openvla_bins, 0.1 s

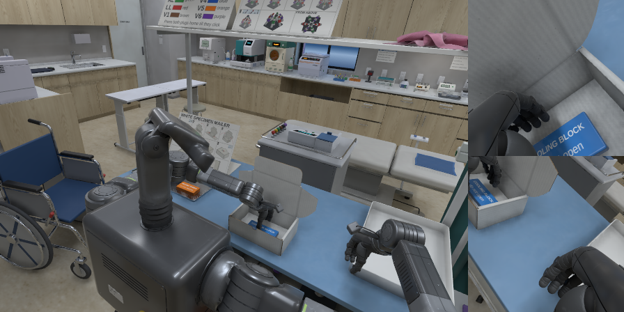R 353 321 813, -23 89 39, 15 -36 92, 34, tips 15 22 124, 21 71 125, 4 71 125, -12 72 122, -27 74 109. L 122 275 1105, -4 89 45, -54 36 -76, 67, tips 15 -5 125, 21 -88 125, 4 -88 125, -12 -89 122, -27 -90 109. Base. Camera 788, 4 -89 -45

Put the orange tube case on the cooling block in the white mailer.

128 128 128 128 128 128 89 128 128 128 128 128 128 128 128 128 128 128 128 128 128 128 128 116 121 128 128 128 179 128 128 128 128 128 128 128 128 128 128 128 128 128 128 128 128 128 128
